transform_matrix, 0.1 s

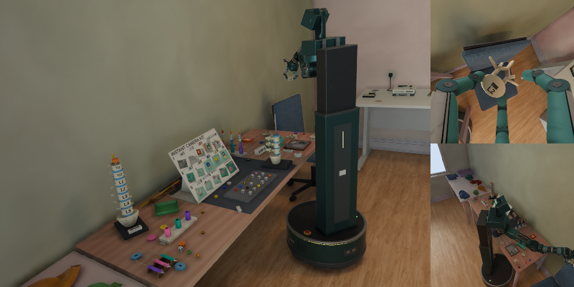R 738 -229 384, 50 -23 -83, -30 -95 8, 61, tips 0 -45 153, 43 25 153, -18 10 154. Base. Camera -1656 1201 841, 91 -26 -33, -32 -94 -12
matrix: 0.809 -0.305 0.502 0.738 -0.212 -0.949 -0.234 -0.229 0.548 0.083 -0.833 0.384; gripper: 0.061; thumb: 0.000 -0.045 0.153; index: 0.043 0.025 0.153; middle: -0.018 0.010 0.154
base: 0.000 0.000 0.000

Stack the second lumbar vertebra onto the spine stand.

matrix: 0.808 -0.305 0.503 0.737 -0.212 -0.949 -0.234 -0.228 0.549 0.083 -0.832 0.400; gripper: 0.046; thumb: 0.000 -0.031 0.151; index: 0.044 0.025 0.152; middle: -0.005 0.003 0.147
